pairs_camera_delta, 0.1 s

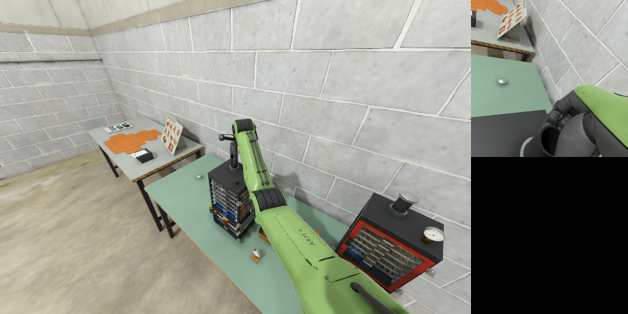R -5 10 764, -4 86 51, -12 -51 85, 30, tips 14 23 124, 24 69 125, 5 68 124, -10 38 58. Base. Head -16 34. Camera 1618, 0 -83 -55

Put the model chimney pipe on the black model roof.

position x=+0 y=+1 z=+1 grip=-14 thumb thumb_x=+0 thumb_y=+1 thumb_z=+0 index index_x=+0 index_y=-1 index_z=+0 middle middle_x=+0 middle_y=-1 middle_z=+0 ring ring_x=+0 ring_y=+0 ring_z=+0 | base forward=+0 left=+0 turn_left=+0.0
